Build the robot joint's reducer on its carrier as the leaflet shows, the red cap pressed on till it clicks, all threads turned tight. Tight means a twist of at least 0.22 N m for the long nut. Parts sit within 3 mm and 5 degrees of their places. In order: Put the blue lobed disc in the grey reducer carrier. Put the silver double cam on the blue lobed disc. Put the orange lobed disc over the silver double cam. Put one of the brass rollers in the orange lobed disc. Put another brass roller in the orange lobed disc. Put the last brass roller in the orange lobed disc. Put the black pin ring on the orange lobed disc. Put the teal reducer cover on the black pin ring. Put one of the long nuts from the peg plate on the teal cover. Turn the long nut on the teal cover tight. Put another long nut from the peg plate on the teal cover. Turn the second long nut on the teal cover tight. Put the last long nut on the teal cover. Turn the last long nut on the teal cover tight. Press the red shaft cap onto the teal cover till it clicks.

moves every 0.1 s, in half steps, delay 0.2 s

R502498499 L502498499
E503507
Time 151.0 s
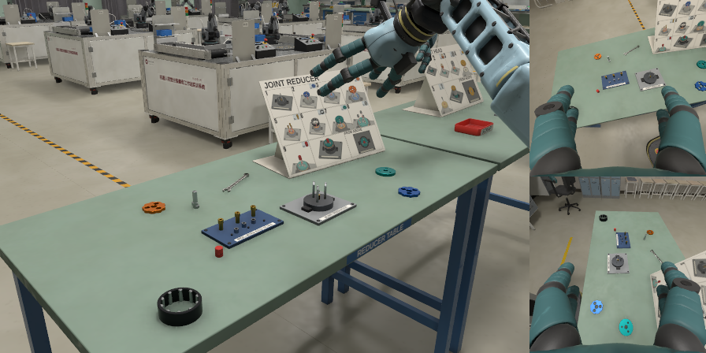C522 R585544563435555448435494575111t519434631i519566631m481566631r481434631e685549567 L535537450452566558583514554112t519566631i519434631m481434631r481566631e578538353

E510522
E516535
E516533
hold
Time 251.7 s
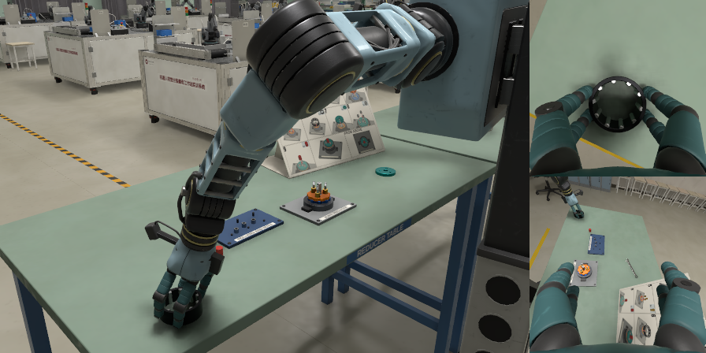C522 R545545570431558456436479574111t519434631i519566631m481566631r481434631e650547578 L461626419471595510533500595064t518540631i519460631m481459631r481540631e509517371

Li500534491m500535491
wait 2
L503472501500504500500
L503440503498506501500
L508400514498512501500
L516378532496516500500
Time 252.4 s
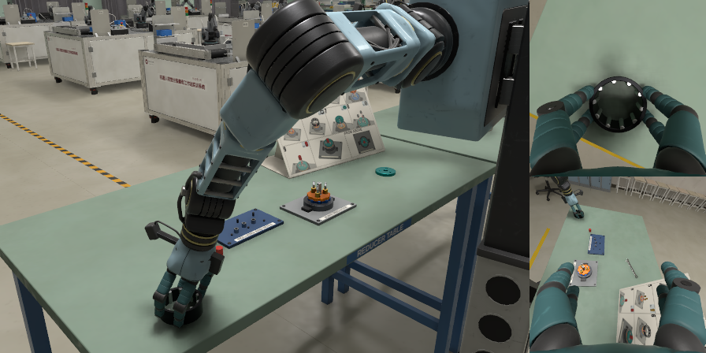C522 R545545570431558456436479574111t519434631i519566631m481566631r481434631e650547578 L462625419471595510533500594061t519539631i519462631m481461631r481539631e509517371

L531382567493522499500
L546402600489526500500
L558438628490530502500
L563468645490532502500
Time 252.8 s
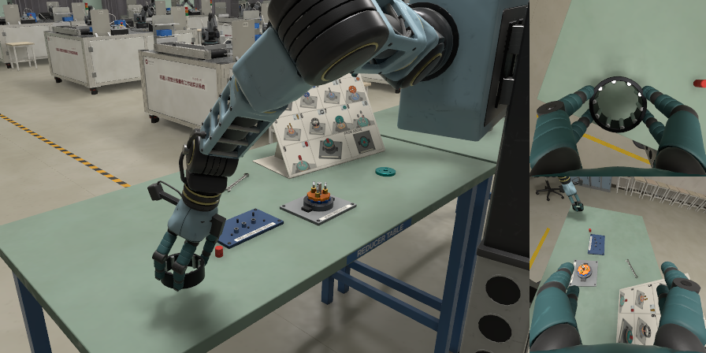C522 R545545570431558456436479574111t519434631i519566631m481566631r481434631e650547578 L464607424472595510541502591061t519539631i519462631m481461631r481539631e514508369

L568488651495534502500
L571496652499536503500
L576496648503538501500
L581496646506540499500e440612587
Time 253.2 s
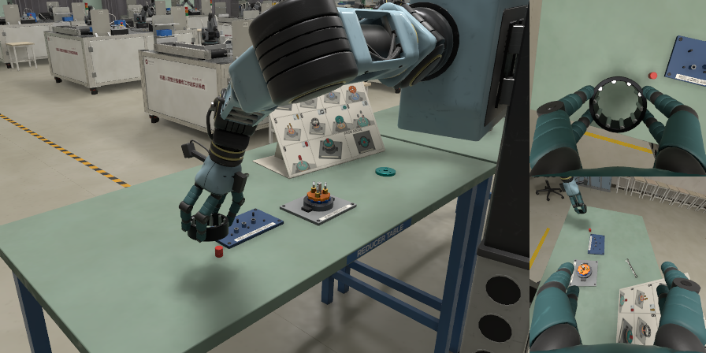C522 R545545570431558456436479574111t519434631i519566631m481566631r481434631e650547578 L473600446473596509556508582061t519539631i519462631m481461631r481539631e507518373

L588496643506540498500e445608600
L596498639507540497500e455600611
L602498634507540495500e464592618
L606498628508540492500e476582624
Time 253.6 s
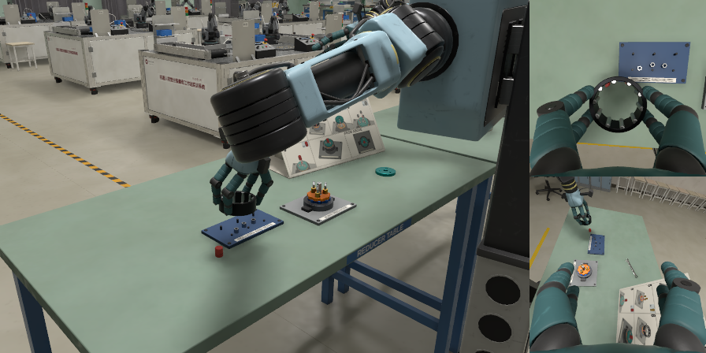C522 R545545570431558456436479574111t519434631i519566631m481566631r481434631e650547578 L486600471476596517573507568061t519539631i519462631m481461631r481539631e496537386

L613498623506538493500e485574631
L617498619506536493500e496566637
L620498616505534496500e508556643
L621500613506530498500e519548644
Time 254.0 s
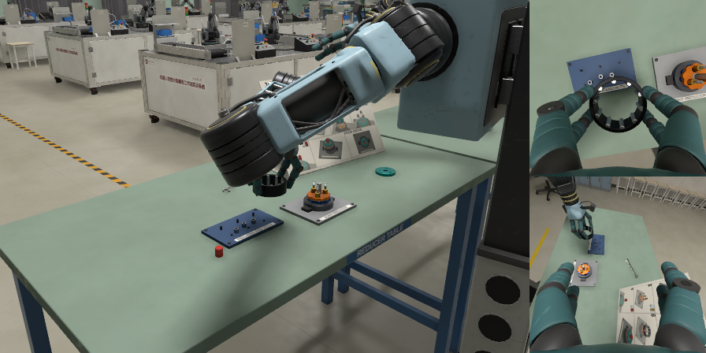C522 R545545570431558456436479574111t519434631i519566631m481566631r481434631e650547578 L503600494484596524587502550061t519539631i519462631m481461631r481539631e491552407

L613508604504526500500e528540634
L597520588504520500500e534532612
L568530562503514501500
L541534534
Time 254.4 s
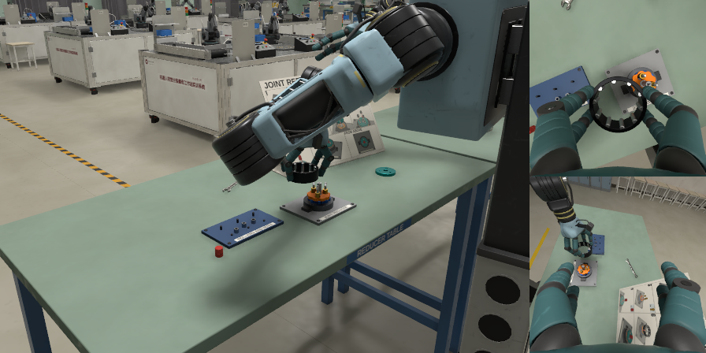C522 R545545570431558456436479574111t519434631i519566631m481566631r481434631e650547578 L523601513490595528594500534061t519539631i519462631m481461631r481539631e493561431

L518526512502504499500
hold
L501504497502502499500
hold
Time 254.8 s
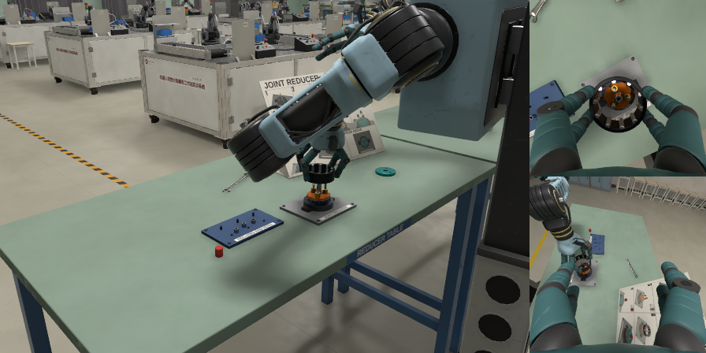C522 R545545570431557456436479574111t519434631i519566631m481566631r481434631e650548578 L531605522491595529596501528061t519539631i519462631m481461631r481539631e497564441

hold
hold
hold
hold
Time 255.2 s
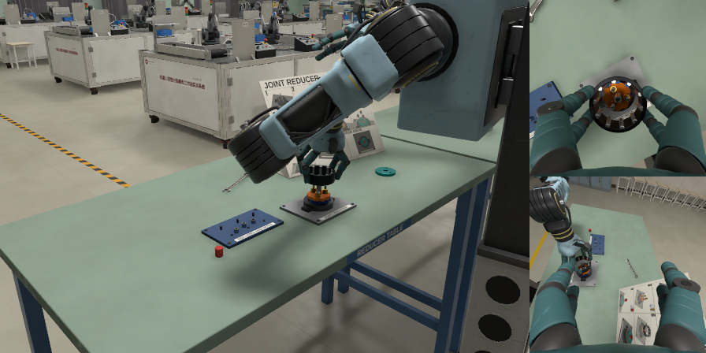C522 R545545570431557456436479574111t519434631i519566631m481566631r481434631e650548578 L532606522491595530596500527061t519539631i519462631m481461631r481539631e497564441

hold
hold
L500500496
hold
hold
L498498496
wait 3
L501508497
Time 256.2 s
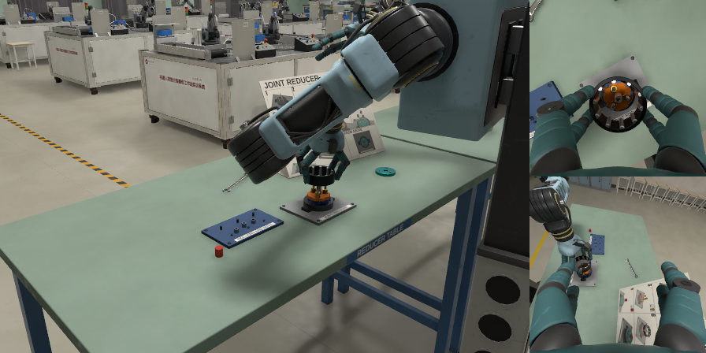C522 R545545570431557456436479574111t519434631i519566631m481566631r481434631e650548578 L531606522491595530596500527061t519539631i519462631m481461631r481539631e497564441

L501518497
L501530497499498498500
L499534498
L499532498
L501524497
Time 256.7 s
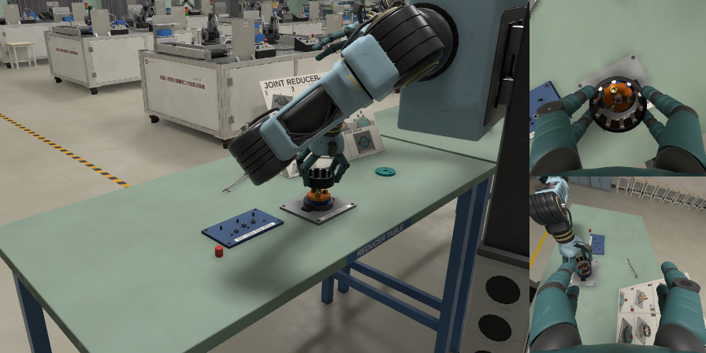C522 R545545570431557456436479574111t519434631i519566631m481566631r481434631e650548578 L532609522492595530596500527061t519539631i519462631m481461631r481539631e498565440

hold
hold
hold
hold
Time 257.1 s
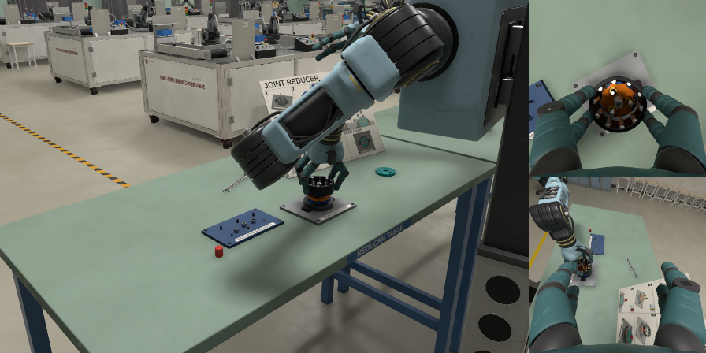C522 R545545570431557456436479574111t519434631i519566631m481566631r481434631e650548578 L532614522492595529596500528061t519539631i519462631m481461631r481539631e499567439

L501500497i501534491m501535490r501467492
L501500497501502502500i501534491m501535490r501467492
L501502497i501534490m501535490r501467492
L501502497i501534491m501535491r501467492
L501506497500502500500i501534491m501535491r501467492
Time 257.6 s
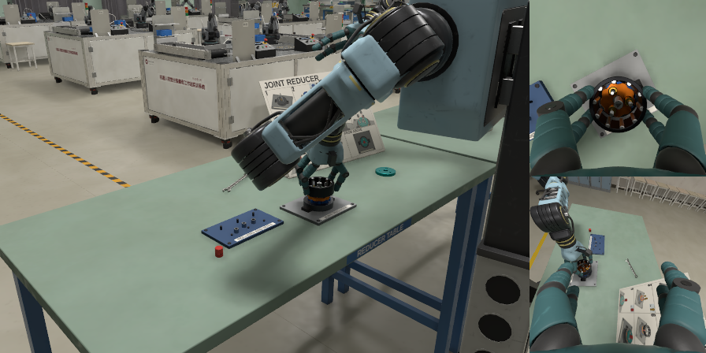C522 R545545570431557456436479574111t519434631i519566631m481566631r481434631e650548578 L532614522492595529596500527061t519539631i519462631m481461631r481539631e499567439

L501508497i501534491m501535491r501466492
L501512497i501534491m501535491r501466492
L501512497i501534491m501535491r501467492
L501514497i501534491m501535491r501467492
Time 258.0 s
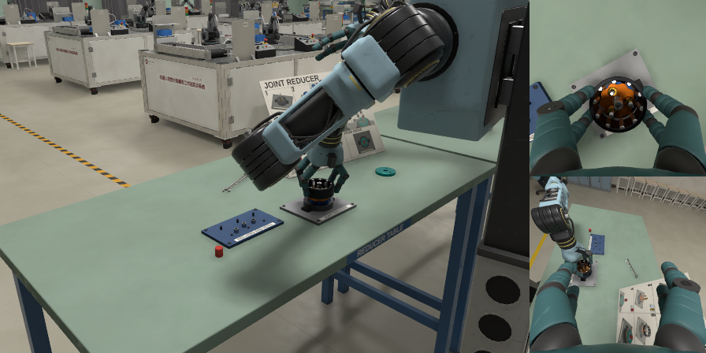C522 R545545570431557456436479574111t519434631i519566631m481566631r481434631e650548578 L532615522492595529597500526061t519539631i519462631m481461631r481539631e499567439

L501514497i501534491m501535491r501467492
L499514498i501534491m501535491r501466492
L501512497i501534491m501535490r501466492
L501512497i501534491m501535490r502466492
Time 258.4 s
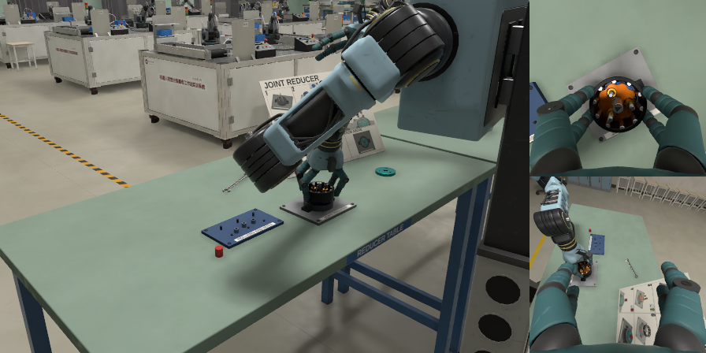C522 R545545570431557456436479574111t519434631i519566631m481566631r481434631e650548578 L532618522492595529597500526061t519539631i519462631m481462631r481539631e499568439

L501510497i501534491m501535491r502467492e498496501
Li502534491m502535491r502467492
Li502534491m502535491r502467492
L501498497i502534491m502535490r502467492
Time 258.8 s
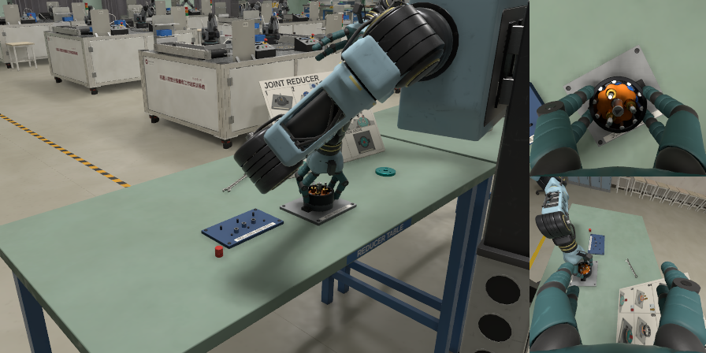C522 R545545570431557456436479574111t519434631i519566631m481566631r481434631e650548578 L532620522492595530597500526061t519539631i519462631m481461631r481539631e500568439

L499498498i502534491m502535490r502467492
Li502534491m502535491r502467493
Li502534491m502535491r502467492
Li502534491m502535491r502466492
Li502534491m502535490r502466492
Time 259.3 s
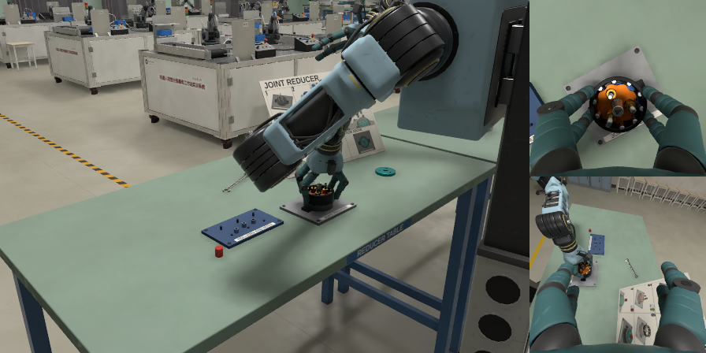C522 R545545570431557456436479574111t519434631i519566631m481566631r481434631e650548578 L532620522492595529597500526061t519539631i519462631m481462631r481539631e499567439

L499500498t499480497i502529493m501530493r502471494
Lt500492500i501512499m501513499r501488499
Lt500501500i500499500m500499500r500501500
Lt500503500i500497500m500497500r500503500
Lt500504500i500496500m500496500r500504500
Lt500507500i500492500m500493500r500507500
hold
L501500497t500503500m500496500r500503500
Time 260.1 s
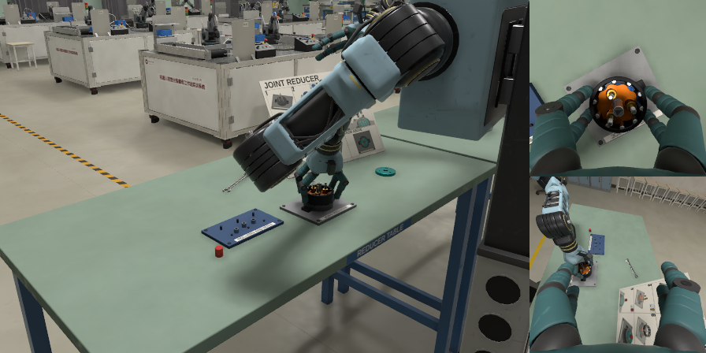C522 R545545570431557456436479574111t519434631i519566631m481566631r481434631e650547578 L532620522492595529597500526067t519543631i519459631m481458631r481543631e499567439

Li500498500
Lt500499500
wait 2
L501474497t500494500i500505500m500505500r500495500
L501448497
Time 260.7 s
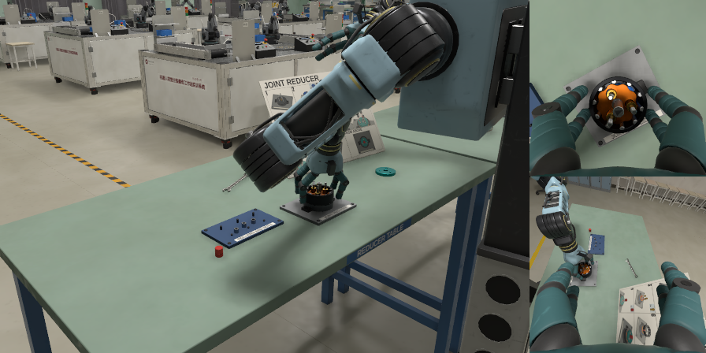C522 R545545570431557456436479574111t519434631i519566631m481566631r481434631e650547578 L532620522492595529597500526078t519547631i519453631m481453631r481548631e500568439

L499420498502500499500t500494500i500505500m500505500r500495500
L499410498504500498500t500495500i500505500m500505500r500495500
L501418497505500496500i500505500m500505500r500495500
L500436496505500496500t500497500i500505500m500505500r500495500
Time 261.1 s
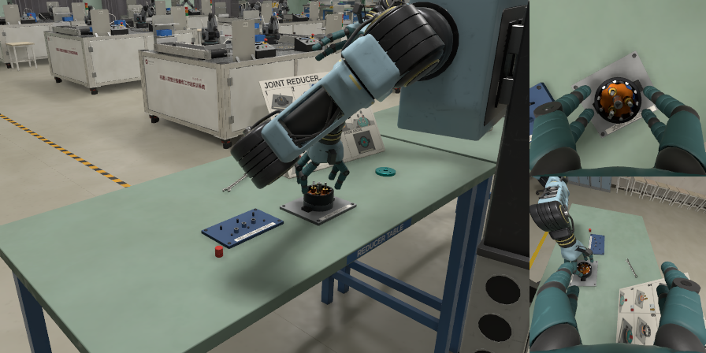C522 R545545570431557456436479574111t519434631i519566631m481566631r481434631e650547578 L532611522492595530597500526067t519541631i519457631m481458631r481543631e498566440

L500462496t500489499i500515498m500515498r500484498
Lt499500500i500501500m500501500r500499500
Lt500503500
hold
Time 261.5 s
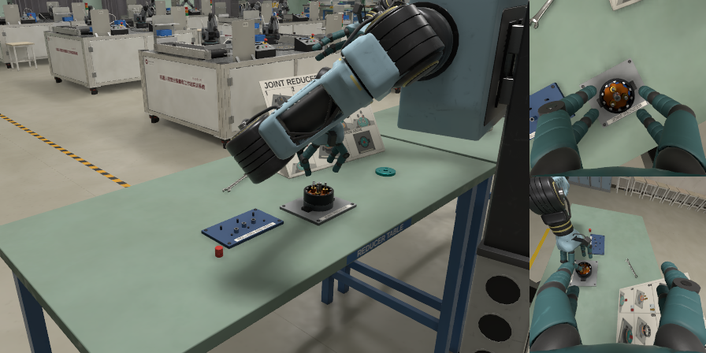C522 R545545570431557456436479574111t519434631i519566631m481566631r481434631e650548578 L532602522494594532596497526055t519535631i519464631m481465631r481536631e497564440

hold
hold
B500497499
B501490496
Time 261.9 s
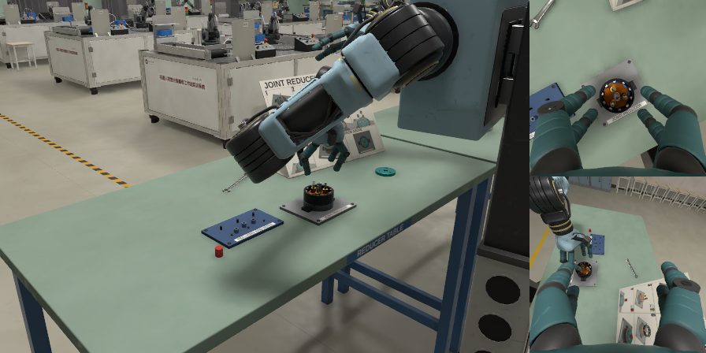C522 R545545570431557456436479574111t519434631i519566631m481566631r481434631e650547578 L532601522494594532596497526059t519538631i519463631m481463631r481537631e497564440

B502479492
B502469488
B503459484
B503452481
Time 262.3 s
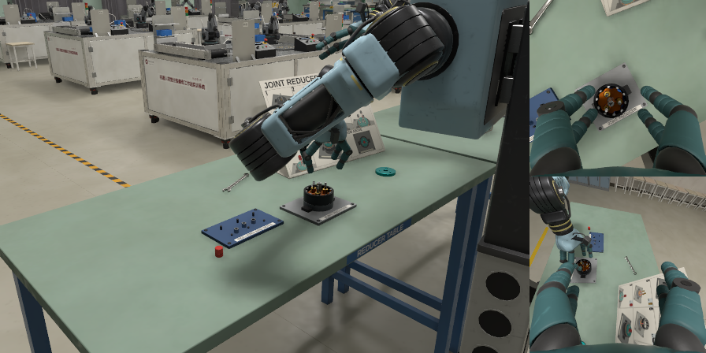C522 R549545575430558458437479575111t519434631i519566631m481566631r481434631e653547581 L535601528495594533597497525059t519538631i519462631m481463631r481538631e498564445

B503446479
B503443477
B504443477
B504445478
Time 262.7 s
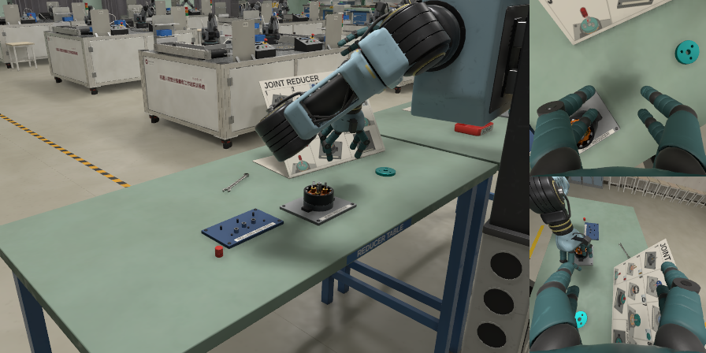C522 R568545596428558462442479578111t519434631i519566631m481566631r481434631e670548594 L551601550496594533598497519059t519538631i519462631m481463631r481538631e508564467

B503448480
B503454482
B503462485
B502472489
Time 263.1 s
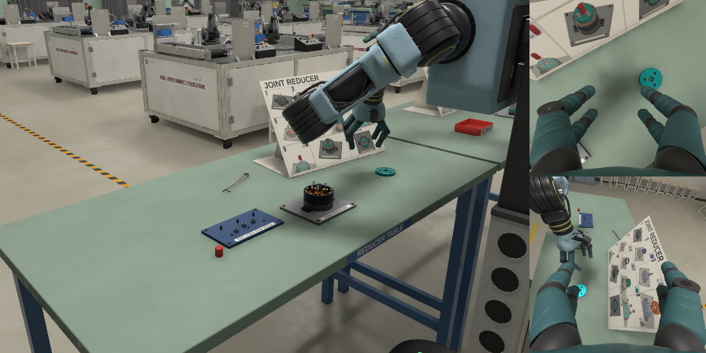C522 R590545618425557466447479582111t519434631i519566631m481566631r481434631e692547609 L570601572498595533599497513059t519538631i519462631m481463631r481538631e522564493

B501483493
hold
hold
hold
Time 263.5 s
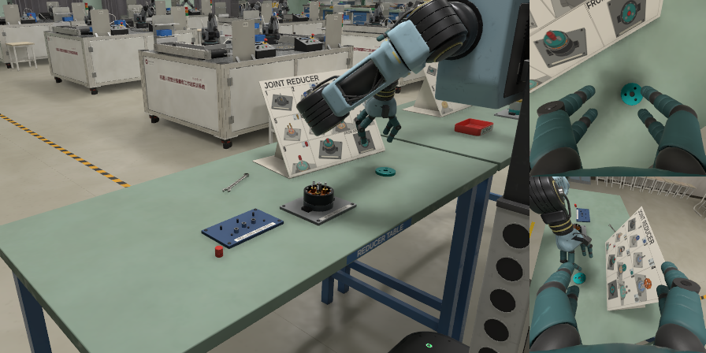C522 R600545627424557468449479584111t519434631i519566631m481566631r481434631e704547617 L579601582499595533600497510059t519538631i519462631m481463631r481538631e530564506

hold
hold
hold
hold
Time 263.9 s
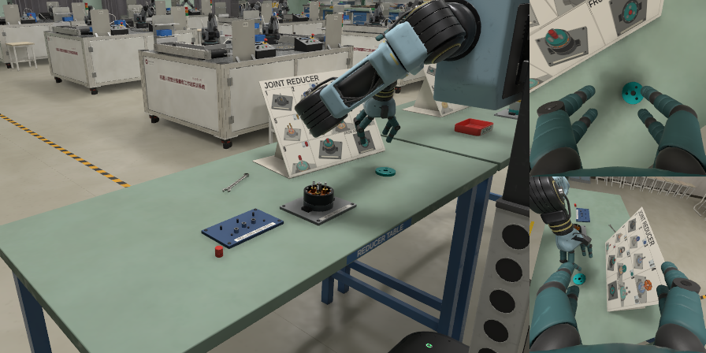C522 R599545626424558469449479583111t519434631i519566631m481566631r481434631e704547616 L578601581500594533599497510059t519538631i519462631m481463631r481538631e530564506

hold
hold
hold
hold
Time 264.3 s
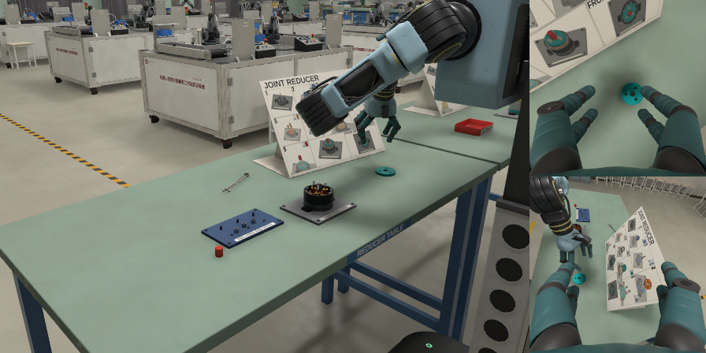C522 R600545626424557469449479583111t519434631i519566631m481566631r481434631e704547616 L578601582499594533599497510059t519538631i519462631m481463631r481538631e530564506

L525506502490498499500
L549518509477496498500
L555542512462494496500
L548562512453492497500
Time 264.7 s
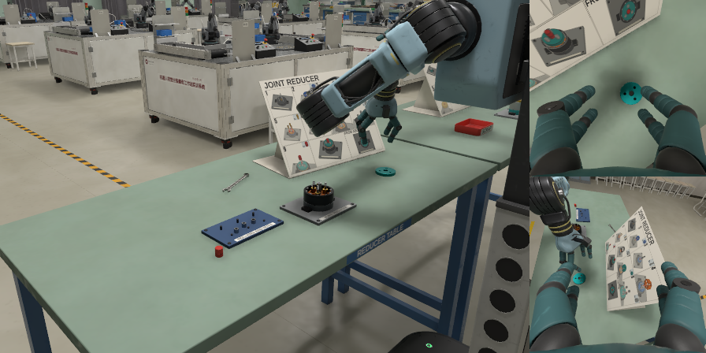C522 R600545626424557469449479583111t519434631i519566631m481566631r481434631e704548616 L580602582500595530599497510059t519538631i519462631m481463631r481538631e530564507

L530564506457492500500
L517554501467494500500
L506532498
hold
